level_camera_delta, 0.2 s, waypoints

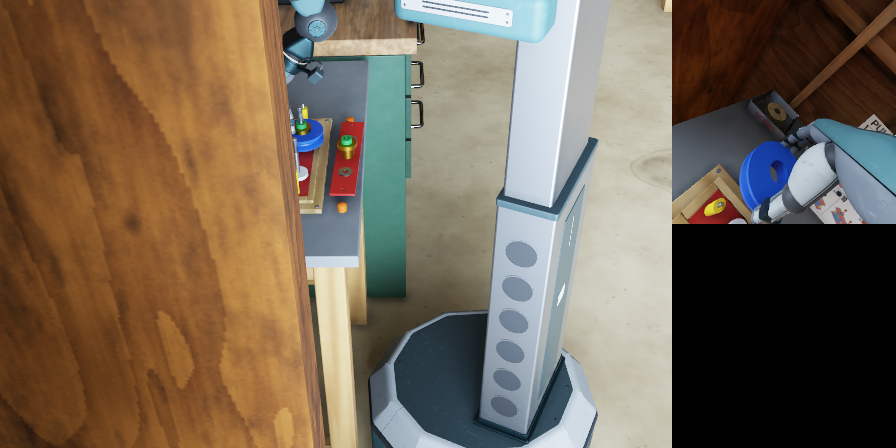R -184 839 1320, 0 100 0, -100 0 -6, 83, tips 15 -3 125, 24 95 126, 6 95 126. Base. Camera 1847, -4 63 77, 100 6 0

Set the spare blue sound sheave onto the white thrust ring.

R530500520500506500486t500518502i499491501m500489500 B500500500
